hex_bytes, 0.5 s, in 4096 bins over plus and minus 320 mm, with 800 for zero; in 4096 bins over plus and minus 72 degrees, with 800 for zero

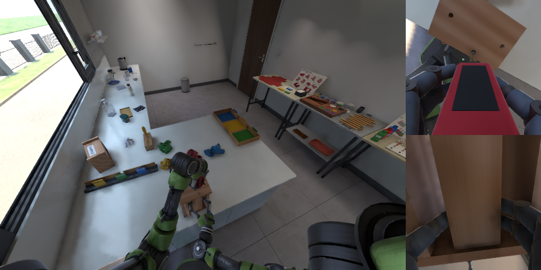R -32 836 319, -43 0 90, -90 0 -43, 53, tips 0 -34 144, 12 36 146, -12 36 147. L -20 636 330, -1 100 -2, 70 2 71, 35, tips 0 27 144, 12 -26 146, -12 -24 146. Base. Head -6 43. Camera 1838, 0 69 73, 100 0 0

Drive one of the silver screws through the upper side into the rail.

800800800800800800B268008008008008008008008008007FD7FF829800800800D6B800800800800800800800800800800800800800800
